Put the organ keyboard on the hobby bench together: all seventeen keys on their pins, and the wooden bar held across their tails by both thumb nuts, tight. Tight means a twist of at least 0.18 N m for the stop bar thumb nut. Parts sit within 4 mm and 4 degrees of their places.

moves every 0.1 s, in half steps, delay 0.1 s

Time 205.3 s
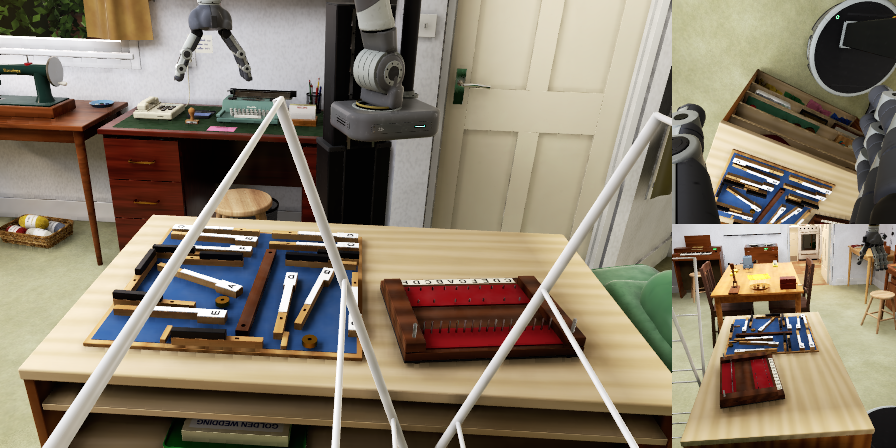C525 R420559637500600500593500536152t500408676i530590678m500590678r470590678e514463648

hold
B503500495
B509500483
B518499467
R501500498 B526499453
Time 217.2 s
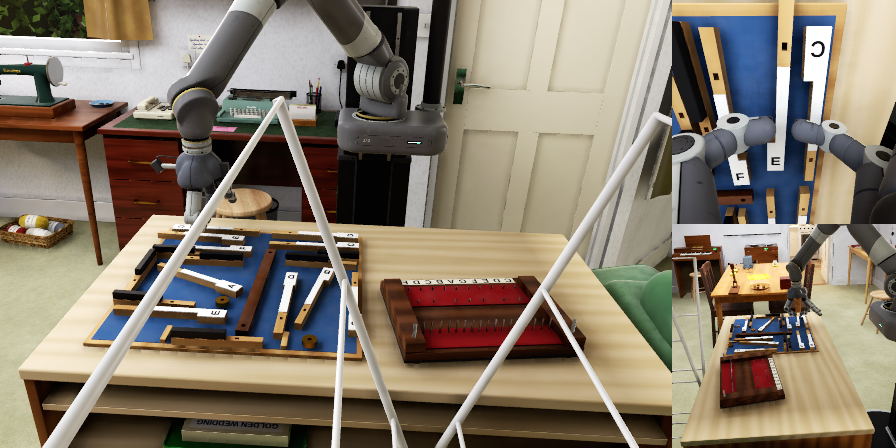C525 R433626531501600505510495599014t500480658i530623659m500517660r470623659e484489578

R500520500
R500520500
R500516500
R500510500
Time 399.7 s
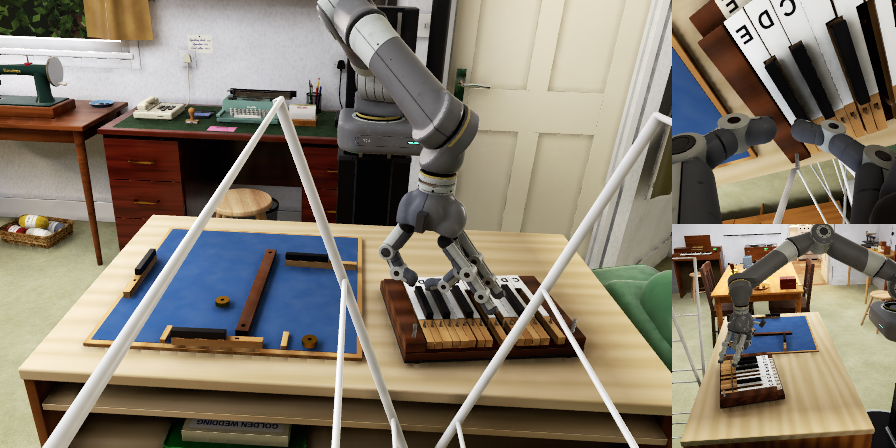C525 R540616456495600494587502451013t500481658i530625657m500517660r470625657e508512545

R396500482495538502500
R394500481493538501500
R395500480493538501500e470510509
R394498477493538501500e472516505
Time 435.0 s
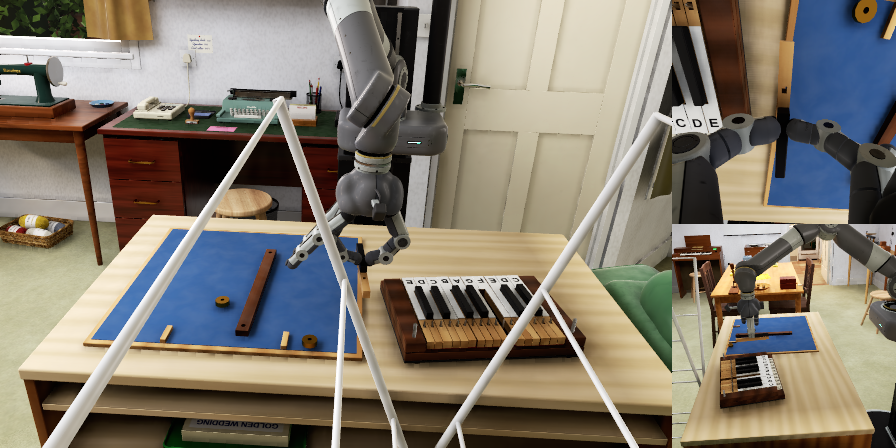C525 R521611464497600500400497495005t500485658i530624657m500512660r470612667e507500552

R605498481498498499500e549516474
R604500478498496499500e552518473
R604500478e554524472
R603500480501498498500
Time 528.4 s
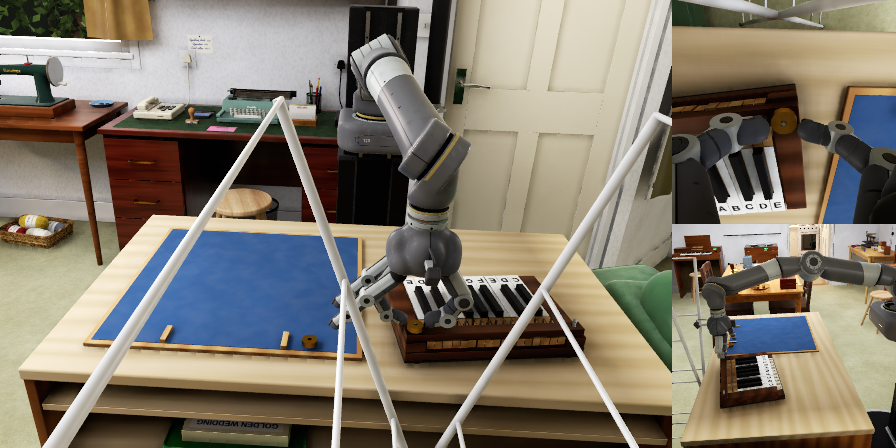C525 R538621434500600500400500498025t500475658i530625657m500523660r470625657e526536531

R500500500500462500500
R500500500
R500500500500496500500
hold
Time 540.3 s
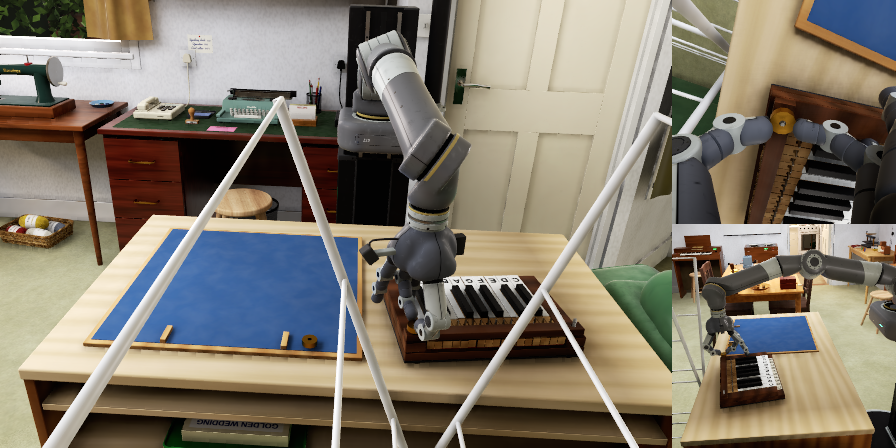C525 R539621435500600500473500596018t500477658i530598675m500518660r470595676e528534532

Rt500507496m500489494
Rt500502499m500496498
Rt500499500i500501500m500501500r500501500
Rt500498500m500502500
Rt500497500m500504500
Rt500497500
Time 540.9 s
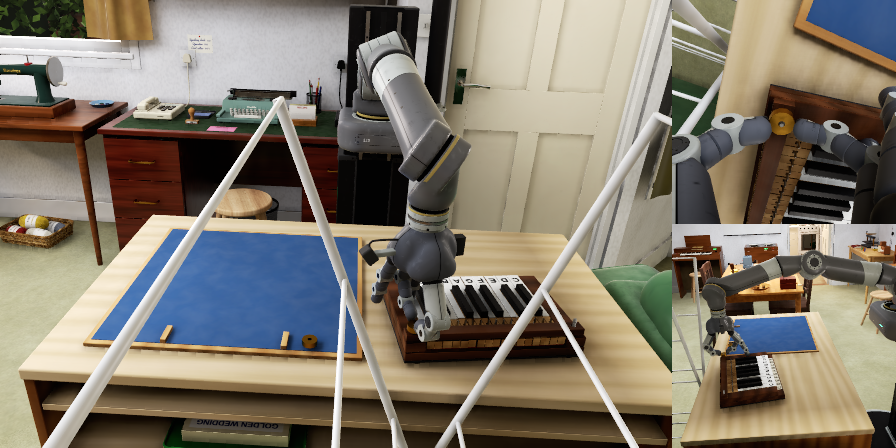C525 R538622435500600500473500596020t500476658i530599675m500519660r470596676e528535532

Rt500498500i500501499m500503500r500501499
Rt500501500i500511493r500515492
Rt500501500i500518489r500520488
R500498500i500519487r500519487
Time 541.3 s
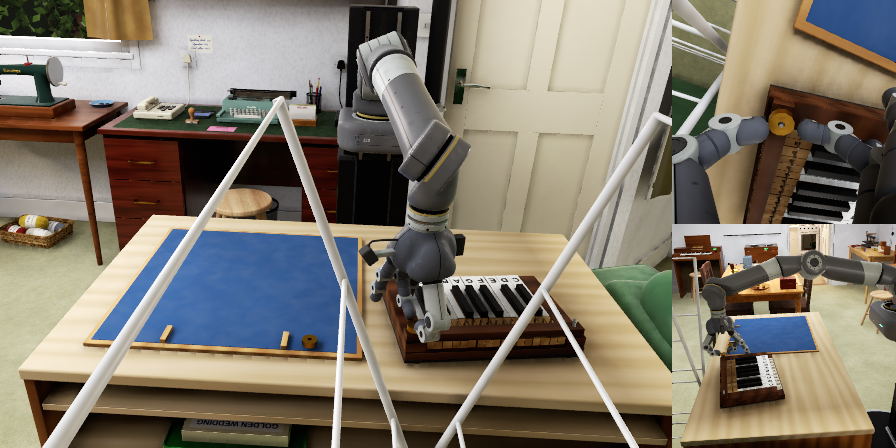C525 R538622435500600500473500596025t500474658i530604672m500523660r470604672e528535532

R500498500500498500500i500513490r500514490
R500498500500488500500i500509492r500510492
R500500500500472500500i500506495r500506495
R498500499500446500500r500502498
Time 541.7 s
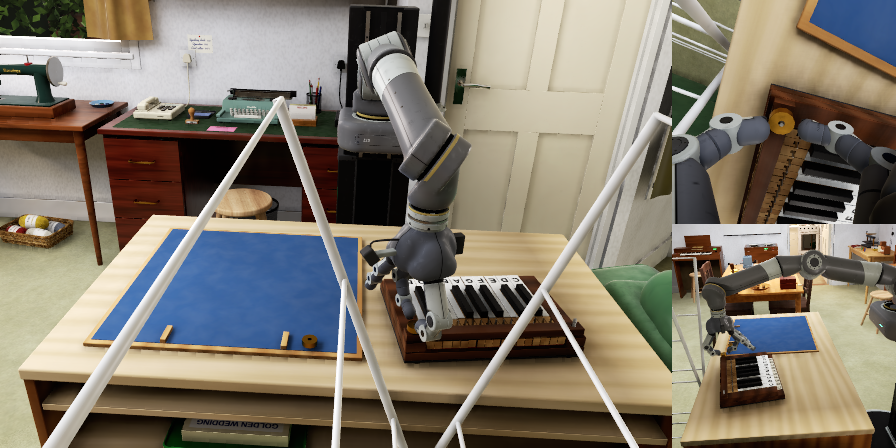C525 R538621435500600500466500594025t500475658i530621660m500523660r470622659e528535532

R498500499500422500500i500502498e491506500
R498500499500410500500r500503497
R500500500500406500500r500505496
R500498500500406500500
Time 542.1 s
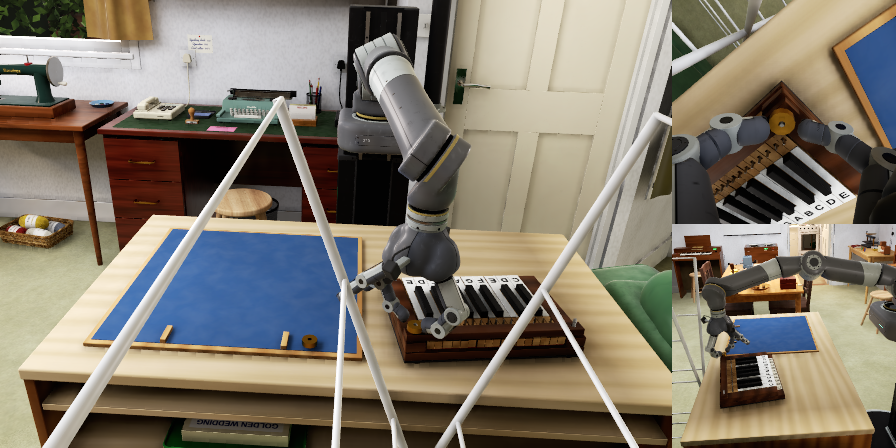C525 R538622435500600500419500558025t500475658i530624657m500523660r470620661e527536532

R500500500501406498500
R501500498501408498500
R501500498500414500500
R500500500500436500500e491506500
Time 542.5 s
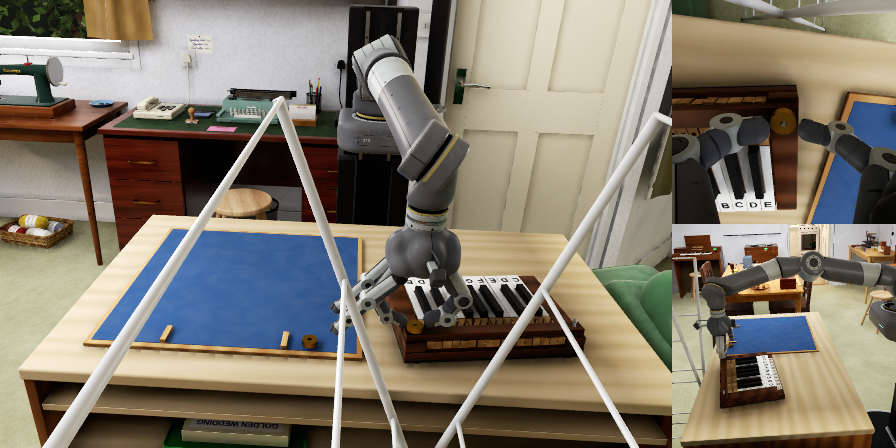C525 R538621434500600500401500490025t500475658i530624657m500523660r470623658e527537531

R500500500500462500500
R497500501500484500500
R500500500
hold
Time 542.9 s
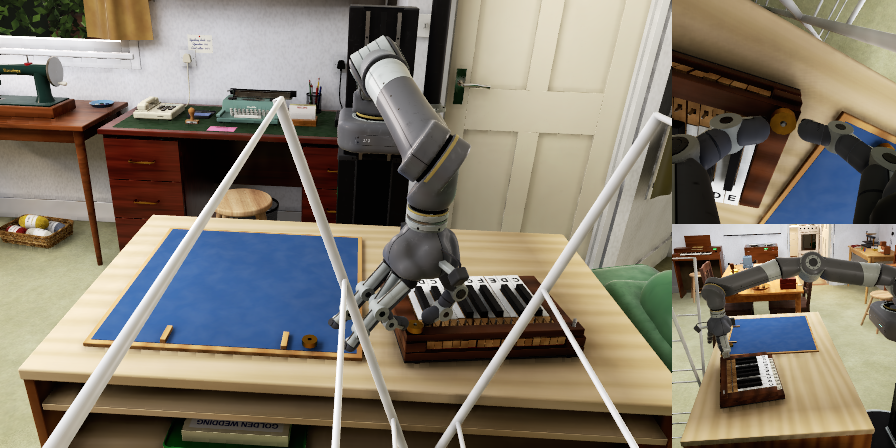C525 R538621435500600500406500465025t500475658i530624657m500523660r470623658e525537531

hold
Rt500504500m500495499r500501499
Rt500505500
Rm500495500
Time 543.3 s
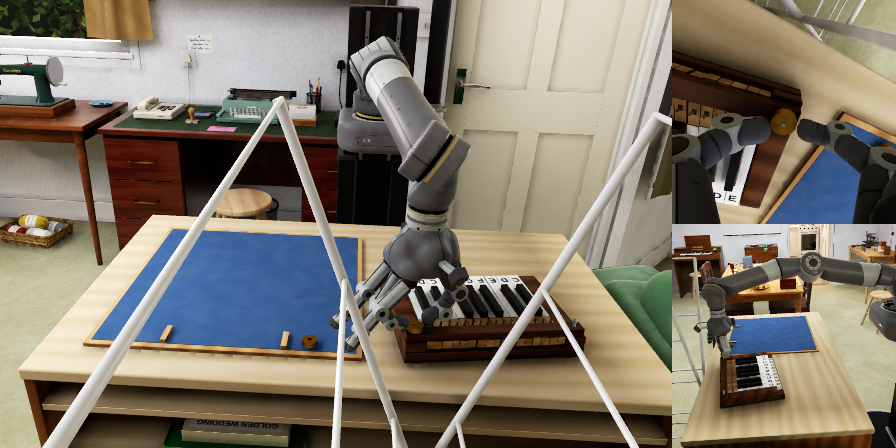C525 R538622434500600500406500465021t500476658i530624657m500521660r470623659e526537531

Rt500504500m500495500r500502498
Rt500501499i500499501m500496498r500502498
Rt500506496i500496503m500488493r500499501
Rt500511493i500494505m500480488r500495504
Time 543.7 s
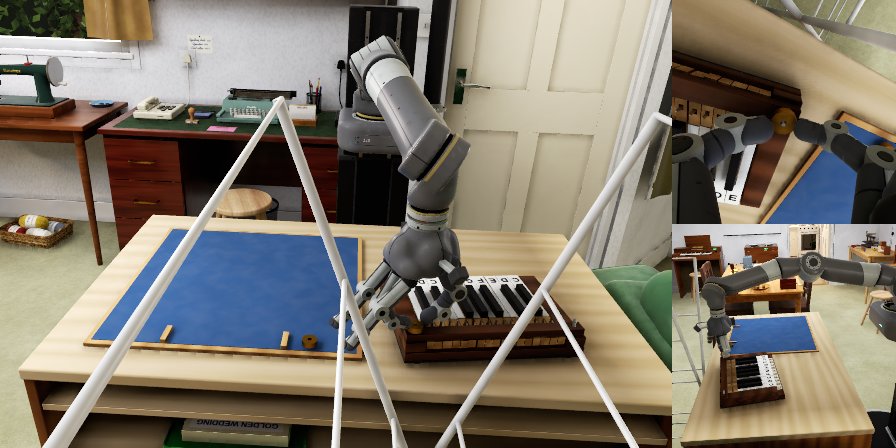C525 R538621434500600500406500465018t500478658i530624657m500519661r470622660e526537531

Rt500512492i500492506m500479487r500492506
Rt500514493i500492506m500477487r500491507
Ri500492506r500492506
R500502500i500492505r500492505
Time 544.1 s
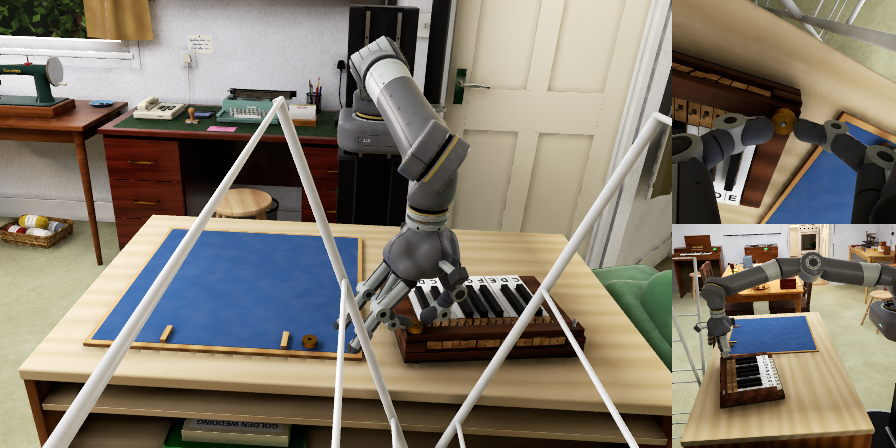C525 R538621434500600500406500465018t500478658i530615664m500519660r470613666e526537531

R500504500t500514492i500492505
R500506500i500492505r500495503
Ri500493504r500493504
Ri500494504
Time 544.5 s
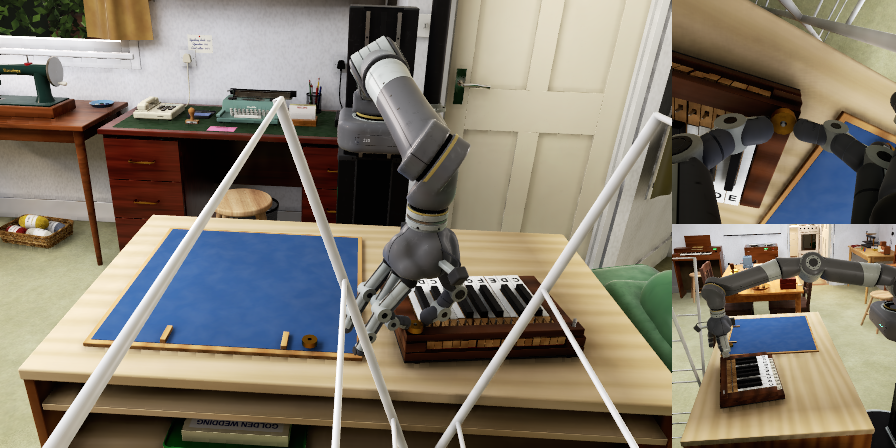C525 R538621434500600500406500465018t500478658i530605670m500519661r470606671e526537531

R500506500500508500500i500494504
R500506500500520500500i500494503r500497501
R499506502500538500500i500493503
R499506502500554500500r500497501
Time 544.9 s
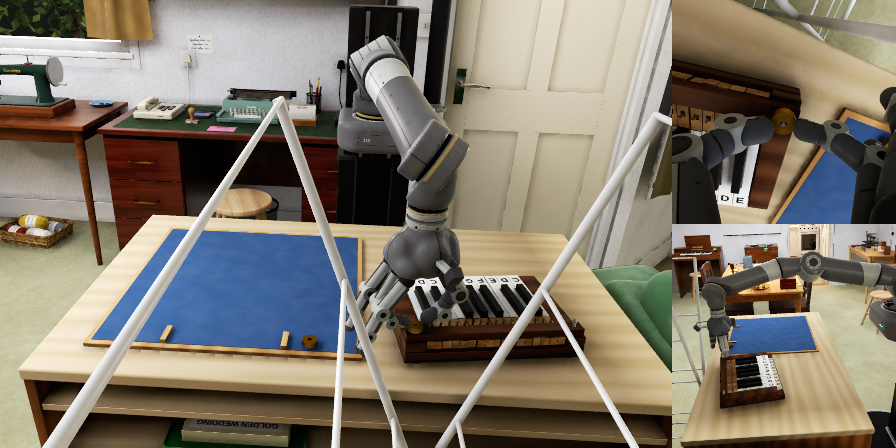C525 R538621434500600500403500476018t500478658i530598675m500519661r470599675e525537531

R499506502500562500500r500496501
R499506502502566501500
R499506502502566501500
R499506502500566500500
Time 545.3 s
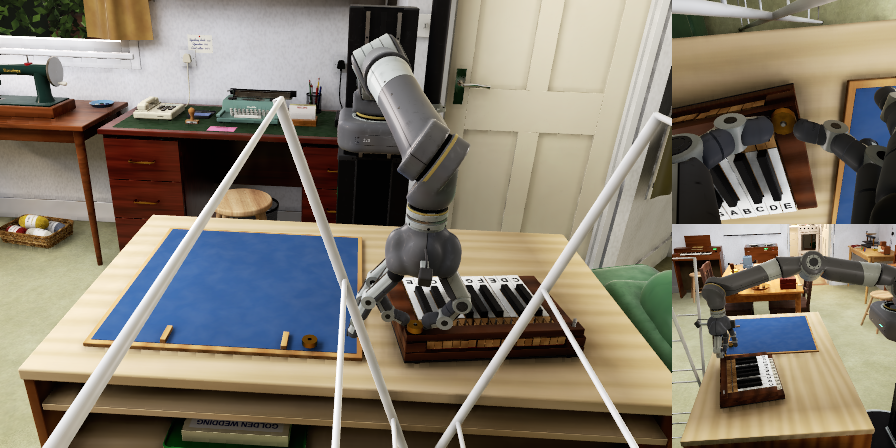C525 R538621435500600500403500523018t500478658i530595676m500519661r470595676e526536531

R499506502500566500500
R499506502502566501500
R499506502502564501500e502504501
R499506502500560500500
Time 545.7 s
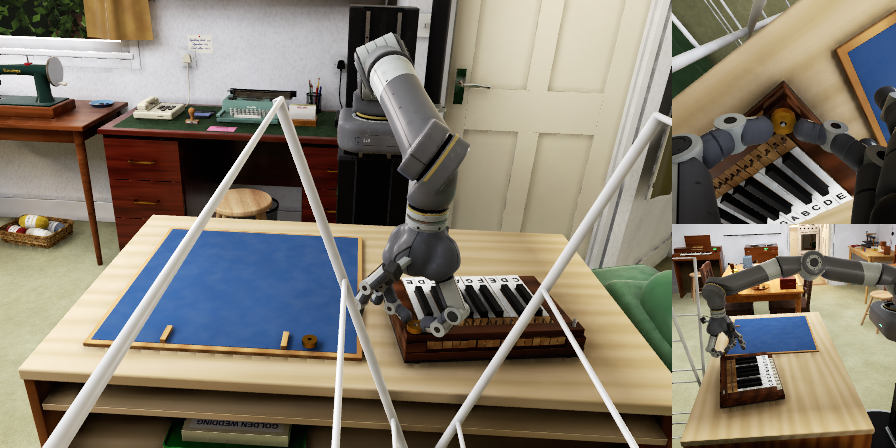C525 R538621435500600500426500567018t500478658i530595676m500519661r470595676e527536531

R499506502500544500500
R499506502502526501500
R499506502502514501500
hold
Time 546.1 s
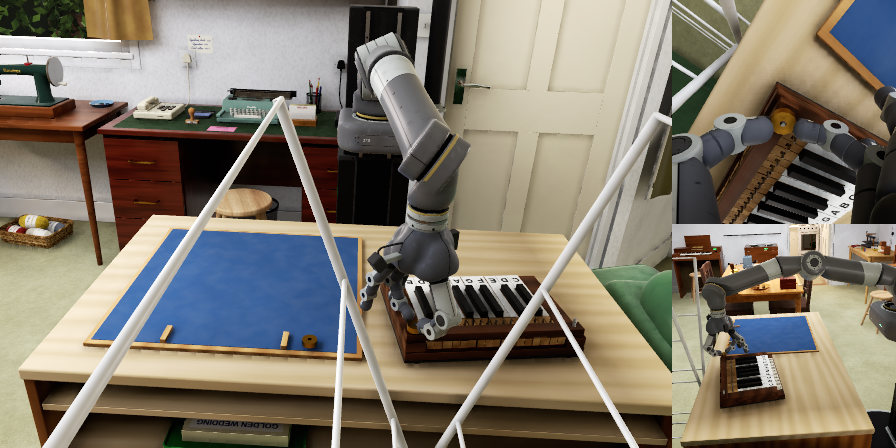C525 R538621435500600500448500585018t500478658i530595676m500519661r470595676e528535531

hold
R499506502500514500500
R499506502500528500500
R499506502500534500500
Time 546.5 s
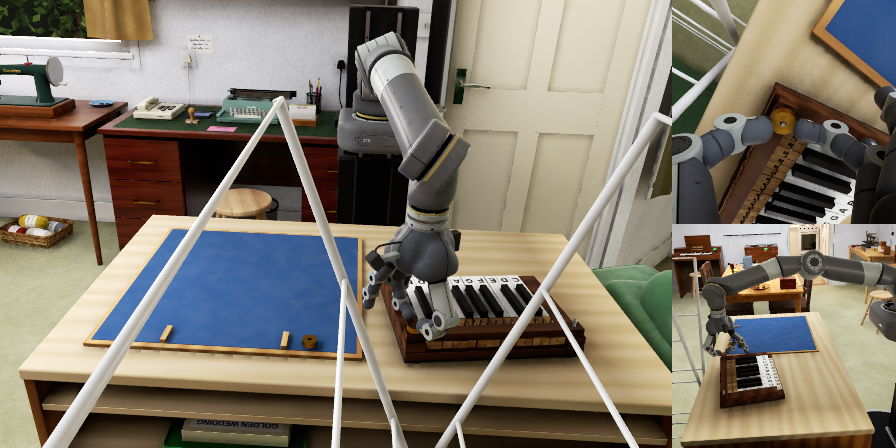C525 R538621435500600500455501589018t500478658i530595676m500519661r470595676e528535532

R499506502502532501500
R499506502502520501500
R499506502500508500500
hold
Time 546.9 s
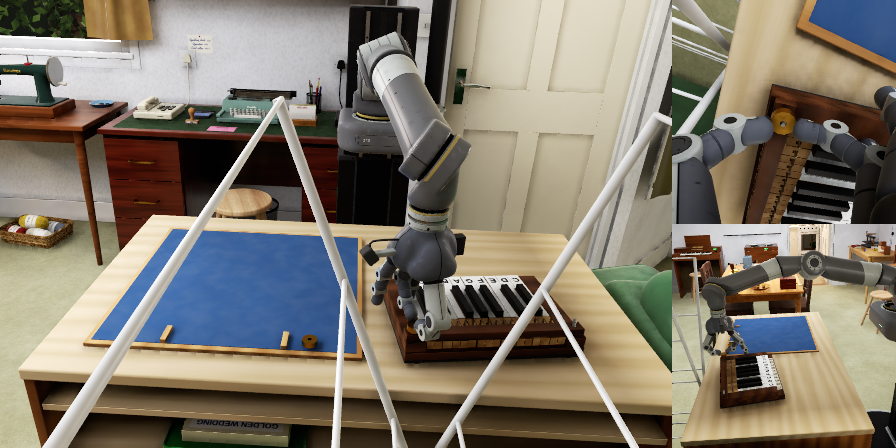C525 R538621435500600500472500596018t500478658i530595676m500519661r470595676e528535532

hold
Rt500511494m500482490
Rt500504498m500494497
R499504502t500499500m500501500
Rt500498500m500502500
Rt500496500m500504500
hold
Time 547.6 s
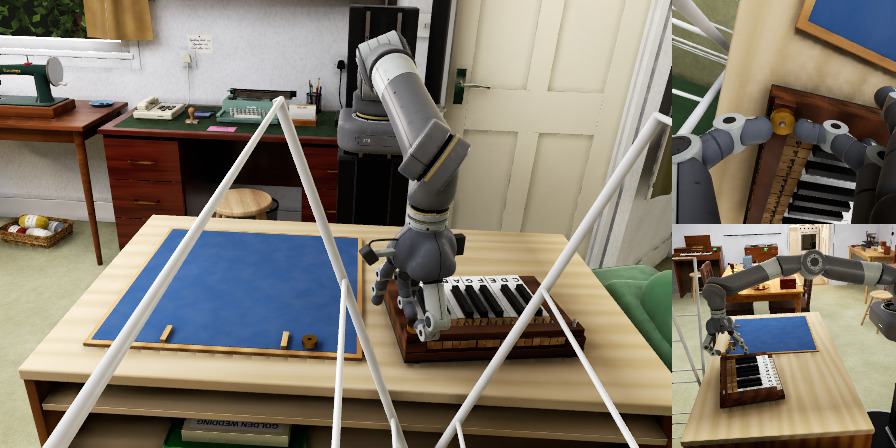C525 R538622435500600500472500596019t500477658i530595676m500519660r470595676e528535532

Ri500502499m500503500r500502499
Rt500499500i500514493r500514493
Rt500501500i500517491r500517491
Rt500501500i500520488r500520488
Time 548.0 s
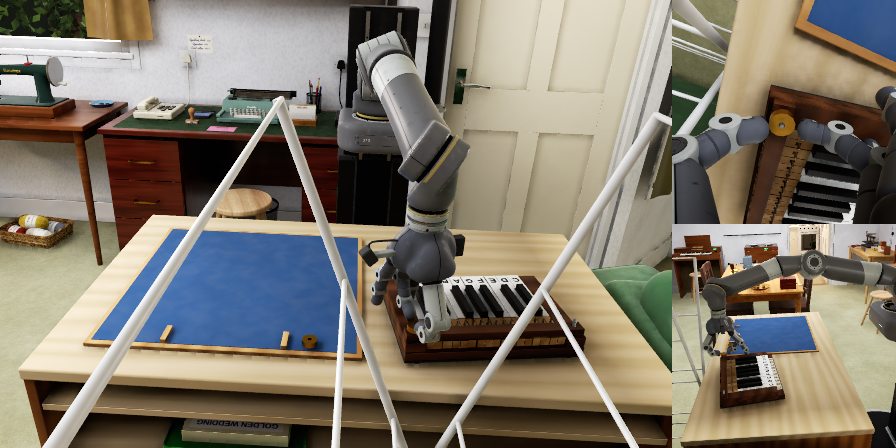C525 R538622435500600500473500596026t500474658i530598674m500523660r470598674e528535532

R500500500500498500500i500517488r500514490
R500500500500488500500i500512491r500512491
R500500500500474500500i500507494r500508494
R500498500500446500500i500504497r500505496
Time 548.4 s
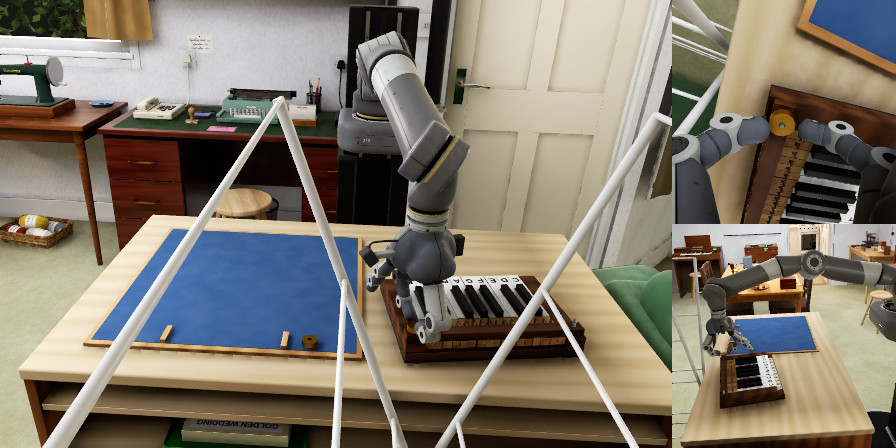C525 R538622435500600500469500595025t500475658i530621660m500523661r470619661e528535532

R498498499500422500500e490508498
R498498499500410500500
R498500499500406500500r500504497
R500498500500406500500
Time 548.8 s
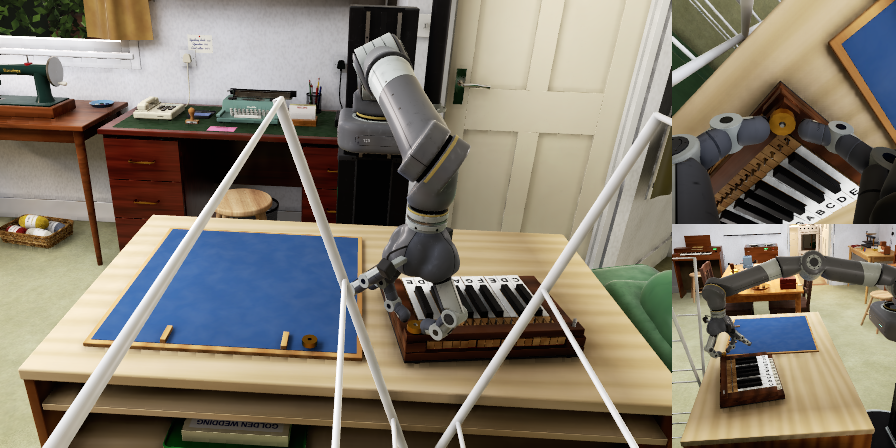C525 R538622435500600500424500565025t500475658i530625657m500523661r470621660e526536532

R500498500500406500500r500503497
R500498500500406500500
R500500500500414500500
R501500498500438500500
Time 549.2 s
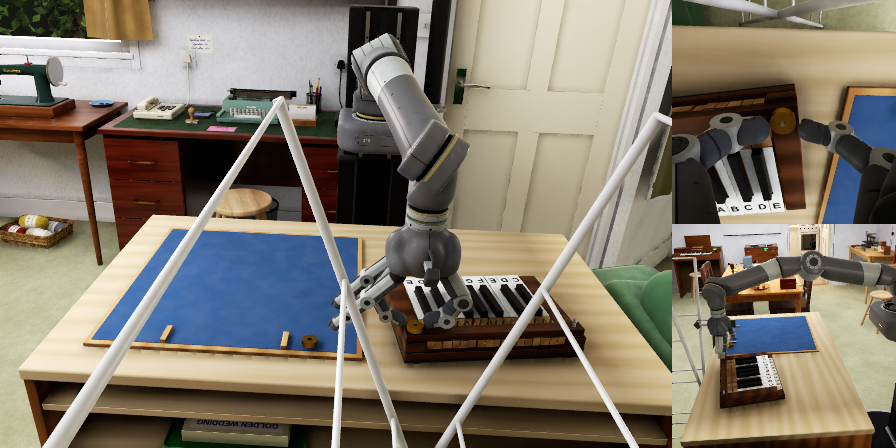C525 R538621435500600500400500498025t500475658i530625657m500523661r470625657e526536532

R500500500500462500500
R500500500500482500500
hold
hold
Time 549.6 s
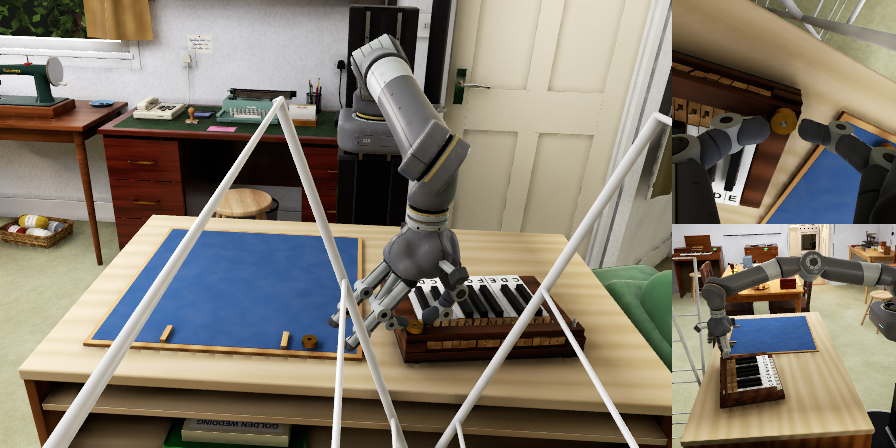C525 R538621435500600500406500465025t500475658i530625657m500523661r470625657e526536531

hold
Rt500505500m500494500
hold
R500502500
Rt500499500m500494500
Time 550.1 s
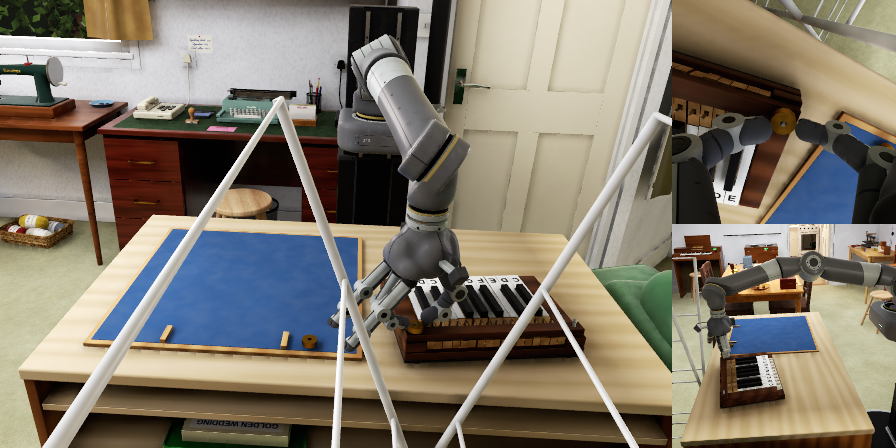C525 R538621434500600500406500465019t500478658i530625657m500519661r470625657e526537531

R500504500t500501498m500494497r500499501
R500506500t500507496i500496503m500487493r500493506
Rt500512493i500492506m500481488
R502504501500502500500t500514493i500493506m500479487r500492506
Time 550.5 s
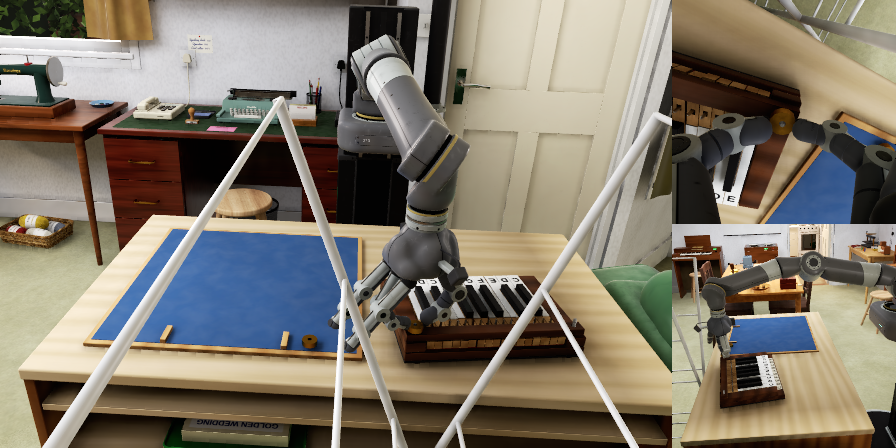C525 R538622434500600500406500465018t500477658i530622659m500518661r470621660e526537531

R502504501500510500500i500492506m500478487r500492506
R502504501501520498500t500514493i500492506r500492506
R502504501501540498500i500492506r500492505e496506498
R501504503502558501500i500492505r500492505
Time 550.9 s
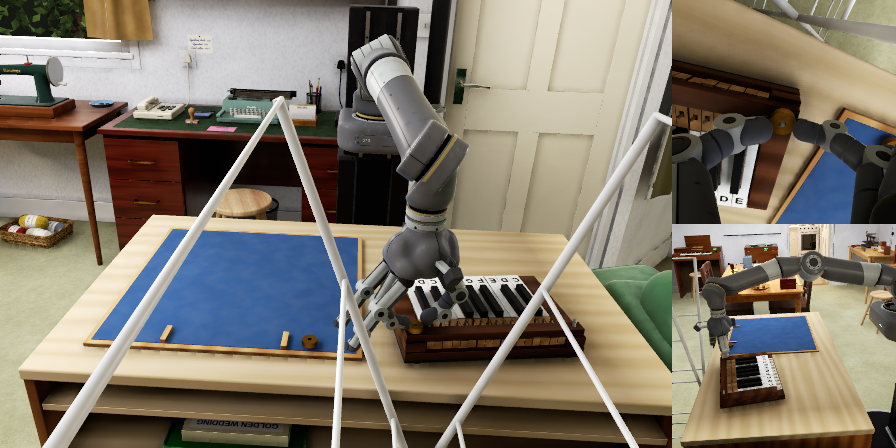C525 R538622434501600500403500476018t500477658i530612667m500518661r470612667e526537531

R501504503502568501500i500492505r500492505
R501504503500570500500i500493504r500492505
R502504501500570500500i500493504r500492505
R502504501500572500500
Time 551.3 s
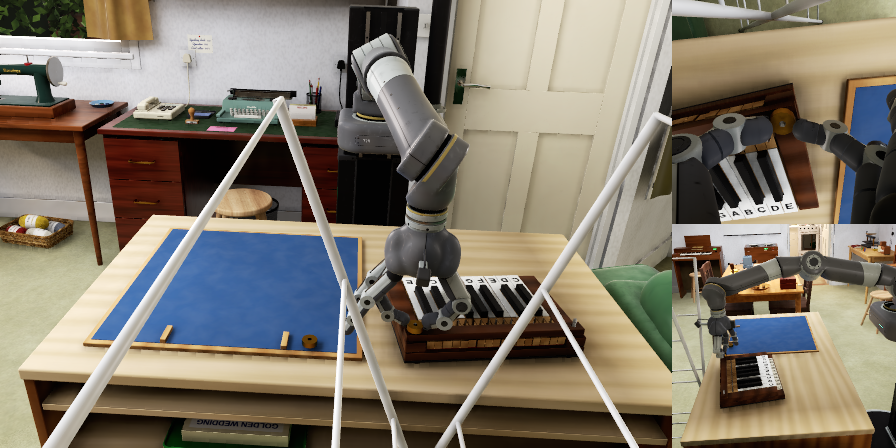C525 R538622435500600500403500525018t500477658i530604672m500518661r470602673e526536532

R502504501500572500500
R501504503500566500500e497500497
R500504500500548500500t500514492i500498501
R500504500500530500500
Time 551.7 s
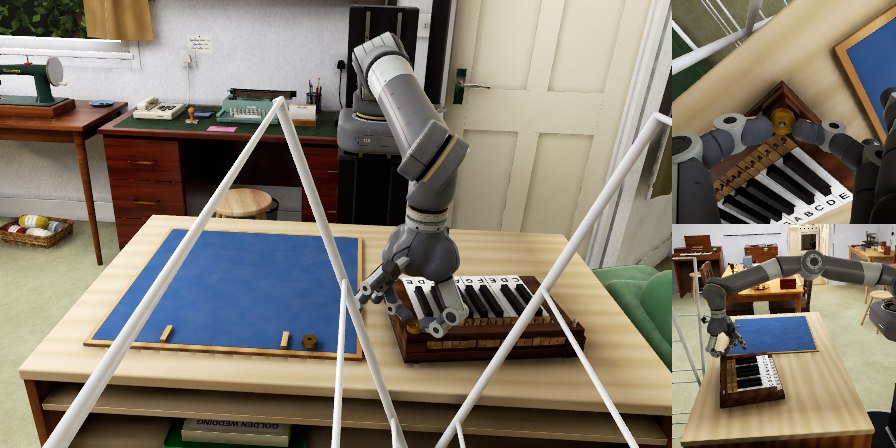C525 R538622435500600500427500568016t500478658i530600675m500517660r470598676e526535532

R500504500502516501500
hold
hold
R500504500500516500500
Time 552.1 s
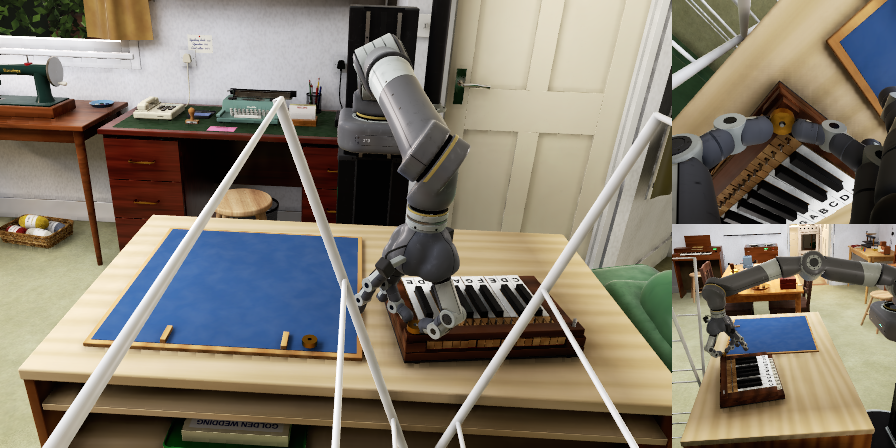C525 R538622435500600500433500574016t500478658i530598675m500517660r470598676e527536531

R500504500500532500500
R500504500500538500500
R500504500500536500500
R500504500500522500500
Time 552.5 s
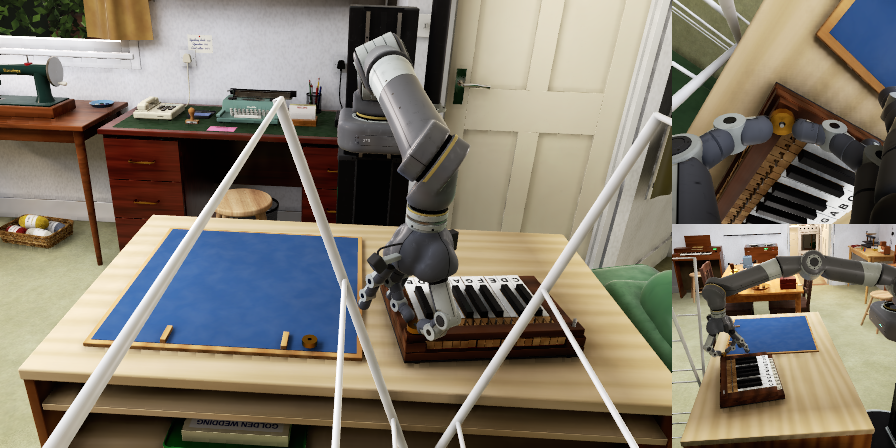C525 R538622435500600500449500586017t500477659i530598675m500518660r470598676e527535532

R500504500500510500500
hold
hold
Rt500508496m500488494
Rt500500499m500499500
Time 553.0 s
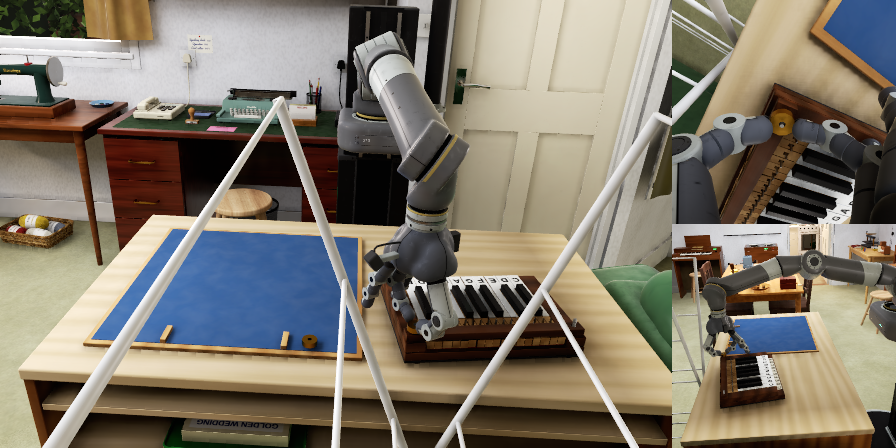C525 R538622435500600499454501589017t500477659i530598675m500518660r470598676e527535532

Rt500498500m500501500
Rt500497500m500503500
Rt500496500m500505500
Rt500495500i500507496m500506500r500508496
